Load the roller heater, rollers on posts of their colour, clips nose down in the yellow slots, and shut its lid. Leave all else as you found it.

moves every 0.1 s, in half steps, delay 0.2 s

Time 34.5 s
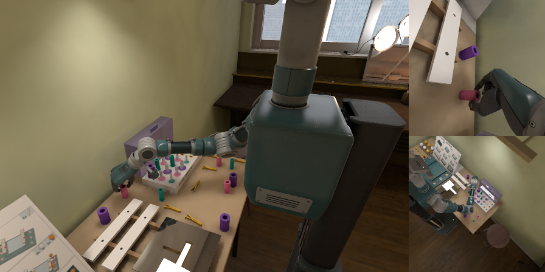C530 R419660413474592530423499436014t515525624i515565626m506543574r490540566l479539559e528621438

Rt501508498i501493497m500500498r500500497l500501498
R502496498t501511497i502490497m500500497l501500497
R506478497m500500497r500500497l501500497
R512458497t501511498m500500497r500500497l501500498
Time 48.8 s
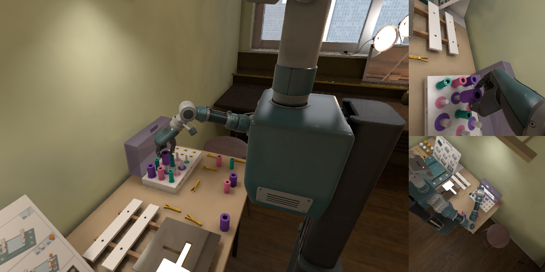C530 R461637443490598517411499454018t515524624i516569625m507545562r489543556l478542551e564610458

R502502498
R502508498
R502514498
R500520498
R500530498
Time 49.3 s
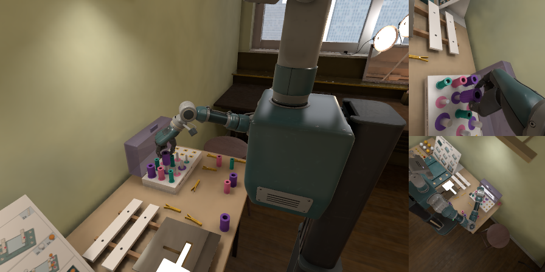C530 R461638443490598517411499454018t515524624i516569625m507545562r489543556l478542551e565610458

R500538498t501509498i501491498
R502540496t500503500i500497500
R502534496t500499500i500501500
R500524498t500499500i500501500
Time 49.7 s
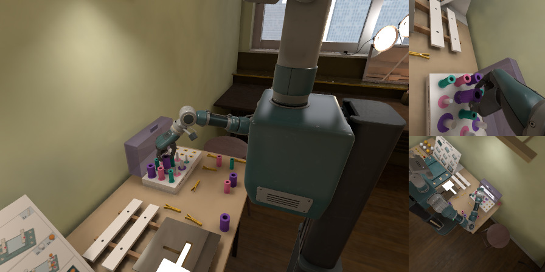C530 R461645443490598517411499454018t515524624i516569625m507545562r489543556l478542551e566612456

R500512498t500498500i500501500
Rt500498500i500502500
Rt500497500i500503500
Rt500498500
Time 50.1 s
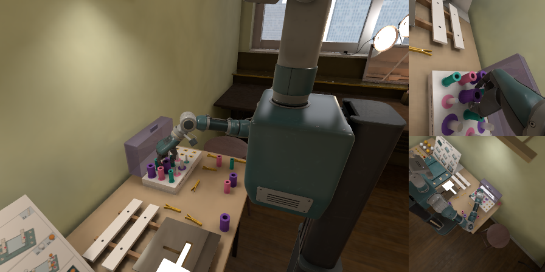C530 R461649443490598517411499454021t515522624i515571626m507545562r489543556l478542551e567613455

Ri500502500m500499505r500498504l500499504
R500494498m500499506l500499503
R502472498498498500500m500500506r500498507l501498505
R505450492496496498500t500503500i499496500m499500508r500499507l501498506
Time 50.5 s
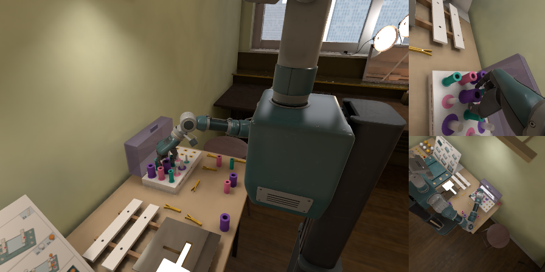C530 R461649443490598517411499454024t515520624i515574626m507544567r490542559l478541553e567613455

R524448466489490491500t500505500i499494500
R543466436480486482500t500505500i500494500
R554492414474482477500t500504500i500493500
R553510405474480477500t500504500
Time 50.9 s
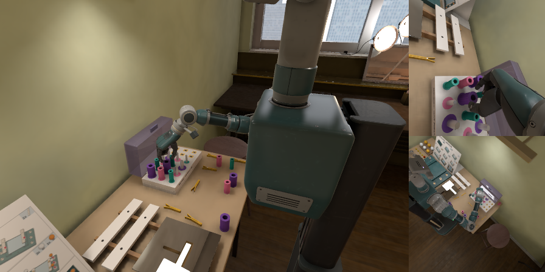C530 R466641437496599509414501449017t515524624i515569626m506543574r490541565l478539559e566610458

R549524403472478477500t500504500e498522484
R547530403472480477500t500504499i500495498
R545536402473480475500t500502500i500500499
R543536402473480475500i500501500
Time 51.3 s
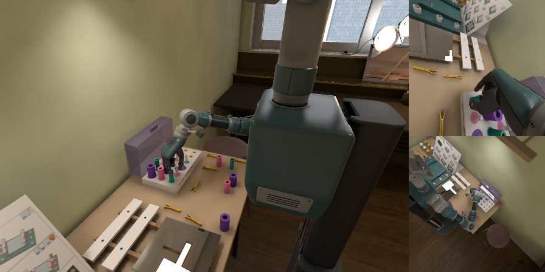C530 R477644417512599491423503436010t515528624i515564625m506543574r490541566l478539559e566613455

R541538404472480477500
R539542404472480477500
R539548406474480477500
R534554413474482479500
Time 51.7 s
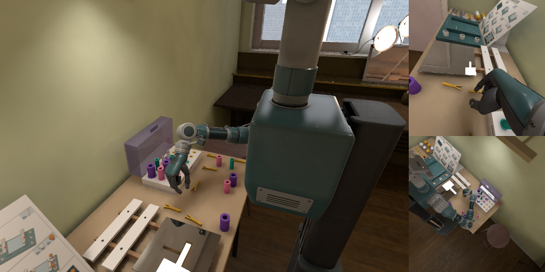C530 R486652397530592476433502425010t515529624i515564625m506544574r490541566l478539559e563620449

R523558436478484481500
R514554463483488486500
R506534485491492493500
R503514494496498498500
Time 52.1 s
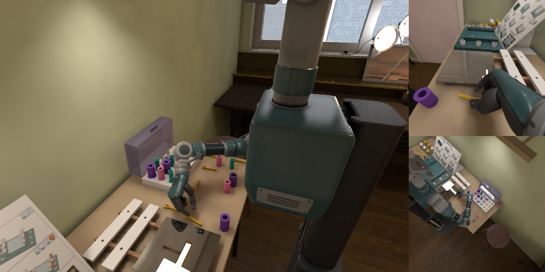C530 R492662384546583467443499418010t515529624i515565625m506544574r490541566l478539559e560626442

hold
hold
hold
hold
R500500500
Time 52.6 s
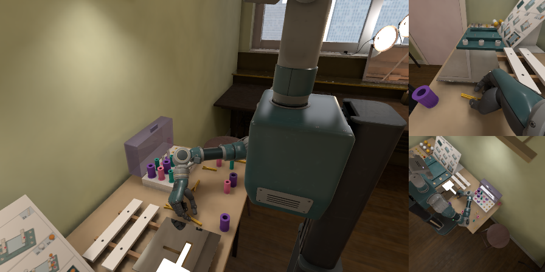C530 R492664383547581466443498418010t515529624i515565625m506544574r490541566l478539559e560627441

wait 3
R502510498
R504522498t500503500i500498500
R504524498t500505500i500495500
R502516498t500505500
R500510498t500505500i501495500
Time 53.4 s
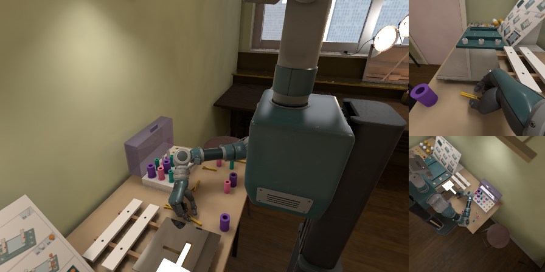C530 R493667383547581466443498418008t515531624i515564625m506544574r490541566l478539559e560627440

Rt500504500i501495500
Rt499504500i500495500
R502502496t499505500i500495500
Rt499503499i500497499
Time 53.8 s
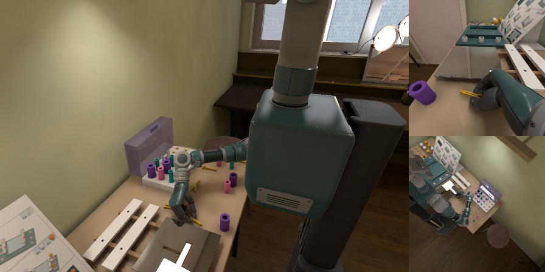C530 R492669383547581466443498418000t516535625i516557626m506544574r490541566l478539559e560627440

Rt499508497i501493497m500500498r500500499l501501499
R502500500502500500500t500512495i502489495m500500497r500500497l501500497
R507486511505500507500m500500497l501500497
R511468527509500513500t500510497i502491497m500500497r500500497l501500497
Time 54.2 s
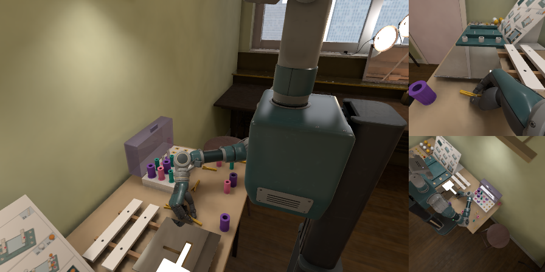C530 R493669383547581466443498418000t516536625i516556625m506544573r490541565l479539559e560627440

R518460556512498521500t500506498i501494498m500500497r500500497l501501497
R519462581515496530500t500505499i501495499m500500497
R518464595518494534500m500500497r500501498l500501499e561450545
R515466598520494534500m500500497l500501499
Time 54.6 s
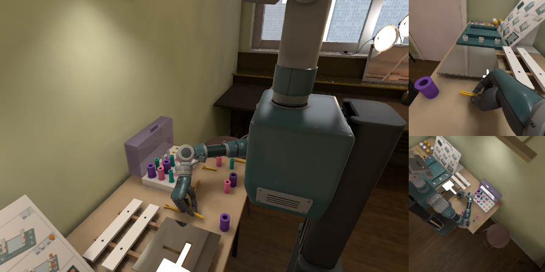C530 R494663392538588472444497417000t516537624i516556625m506544570r490541561l479540555e568621447

R511468598520494534500t500506498r500501499
R509470598520496536500
R505472599520494536500
R503474599520494534500i501494498
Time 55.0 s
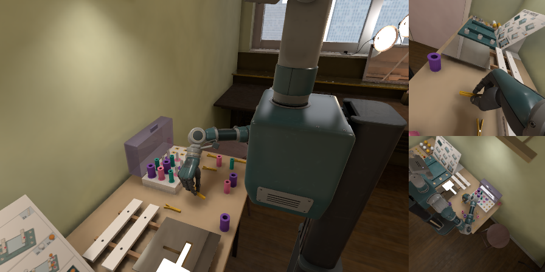C530 R496657413515598485448495415000t515537624i517556626m506544566r490542559l479541553e580609455

R497474598520494534500t501505499i500494498
R493476598520496534500
R489476599518496534500e535484496
R487478599518494534500e525498491
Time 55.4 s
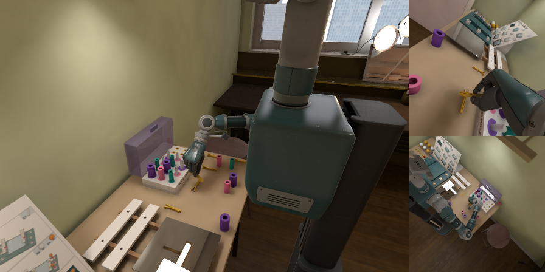C530 R495652435489599499452494412000t515537625i516556626m506544566r490542559l479541553e590599459

R483480599520494536500t501508498i501493498r500500499
R477484596520494536500t501509497i501492497m500500499l500500499
R471486595520496534500t501510497i502491497m500501498r500501498
R465486595520496534500t501510496i502489496r500501498l500501498
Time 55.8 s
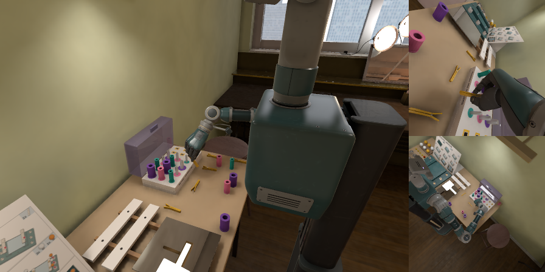C530 R491648456465593511456494410000t516537625i516556626m506544566r490542559l479541553e593600457

R459490594522496537500t501511496i502488496m500501498r500501498
R453494591520494536500t501508498i501492497
R446502586520496536500t501507498i501493497m500500499
R443508578520496534500t501508497i501492497
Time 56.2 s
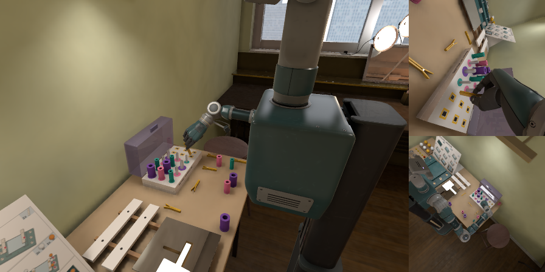C530 R482646477442579521460496408000t516537624i516556626m506545564r490543557l478542551e588607455

R449522557519496528500t501507498i501493498m500499501l500500501
R462526536514496522500t501508498i501492498
R478520514509498513500t501509497i501491497m501500500
R494506503t501506498i501494498
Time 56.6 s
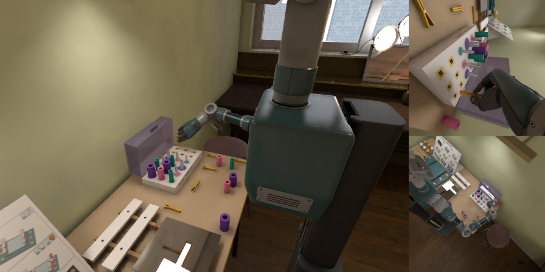C530 R470648492426561528464499407000t516537624i516556626m506545564r490543557l478542552e575614453

Rt501505498i501495498m500500501r500500501l501499501
Rr500499502
Rm500499502l501499501
hold
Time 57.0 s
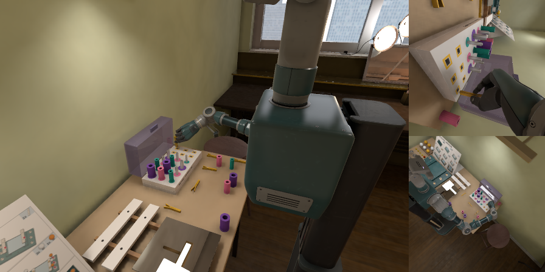C530 R468650493424558529464500407000t516537624i516556626m507545565r490543557l478541552e574615452

R500498496
hold
hold
R502498496
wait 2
R502498496498500500500
R505498494494502499500
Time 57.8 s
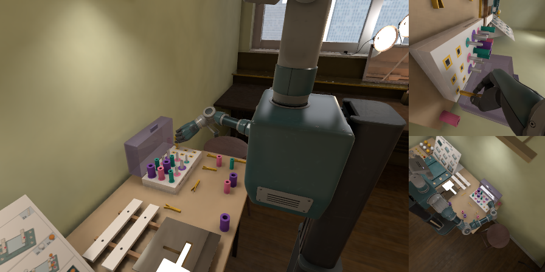C530 R468650493424558529464500407000t516537624i516556625m507544566r490542558l479540553e574615452

R507498495
R506500497496500500500
hold
hold
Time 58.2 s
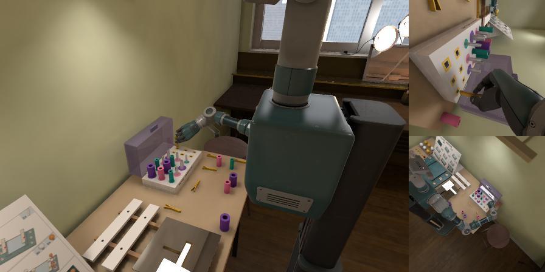C530 R469650492424559528463497407000t516537624i516556625m507544566r490542558l479540553e575615452

R500498496
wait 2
R502500498500502500500
R500502498
R500504496
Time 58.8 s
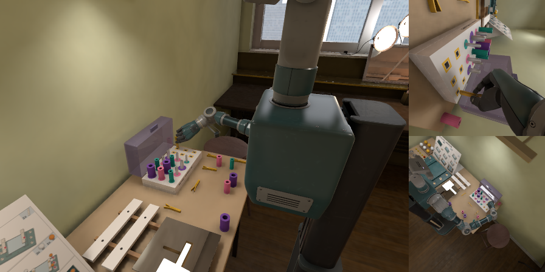C530 R469650492424559527464497407000t516537624i516556625m507544566r490542558l479540553e575615452

R500506496
R502510496
R502514498
hold
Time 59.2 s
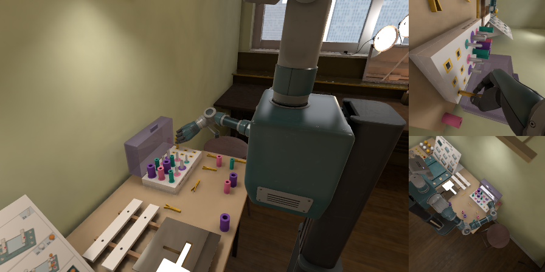C530 R469651492424559528463496407000t516537624i516556625m507544566r490542558l479540553e574616452

R500502498
hold
hold
R502504496
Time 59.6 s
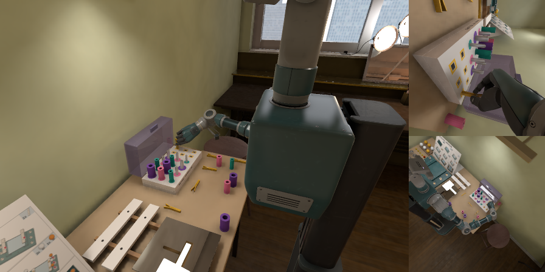C530 R469653492424559528463496407000t516537624i516556625m507544566r490542558l479540553e574616451

R502512498
R500516498
R500514498t500504500i500496499m500500501r500500501l500500501
R500510496t500501500i500499500m500500501r500500501l500500501
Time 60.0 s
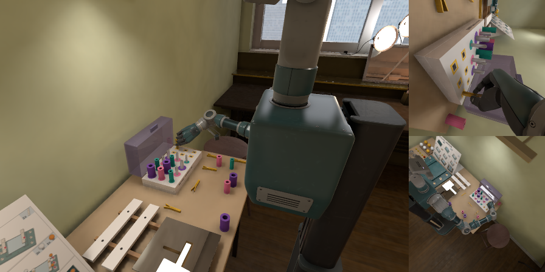C530 R469655492424559528463496407000t516537624i516556625m507544566r490542558l479540553e573617451

Rt500499500i500501500m500500499r500500499l500500499
Ri500501500m500500499r500500499l500500499
R502498498t500498500i500502500
Rt500498500i500503500
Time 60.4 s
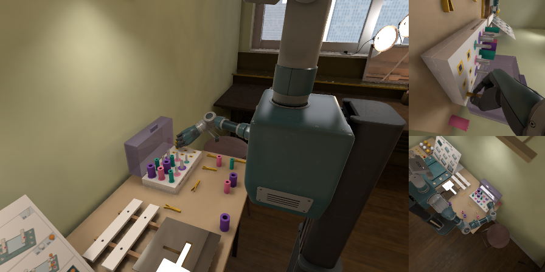C530 R469657492424559528463496407000t516535625i516557626m507544566r490542559l478540553e573618450

Rt500497500i499503500
Ri500504500m500500502r500499503l500500502
Ri500503500r500498503
R502498496r500498504l501498503
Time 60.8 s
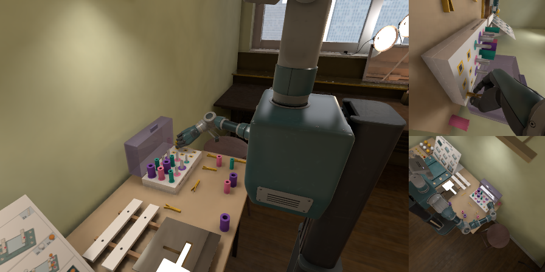C530 R469657492424559528463496407004t516533625i516560626m507544566r490541558l478540553e573618450

R517490488502498500500t499499500m499500502r500499503l501498503
R537480478502494500500l501499503e542488501
R559478456502484496500t499493500i499506500m500500502r500500502
R572484436503474490500t500488500i499511500m500500502
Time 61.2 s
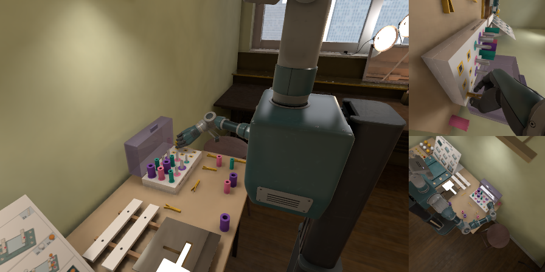C530 R471656491424559528464497407007t515532624i516563626m506544569r490539563l479538557e577617450

R575492420501466488500i499510500m500500502r500500502l500500501
R574494416501464488500m500500502r500501501l500500501
R572496414501464488500m500500502
R572496412501464488500t500499500m500500502r500501501e555470496
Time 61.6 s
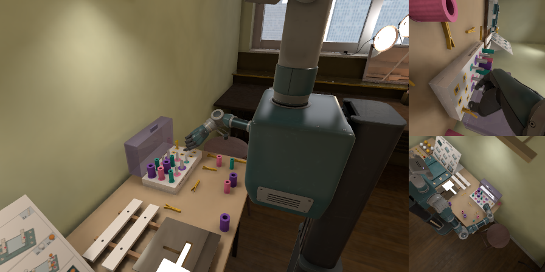C530 R486653478424563515481500402023t515521625i515573626m506544571r491539565l479539559e591612449

R572498412501464488500m500500502
R572498412501462488500
R570498411502462486500
R569498409502464486500
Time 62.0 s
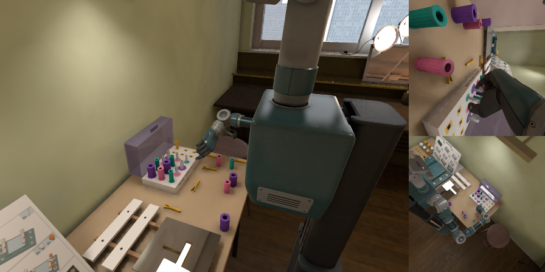C530 R501653460428569497506502400024t515520624i515574626m506544574r491540566l479539559e602607447

R567498409501464488500e537472492
R567500409501464488500
R566500411501464488500
R564502413501466488500
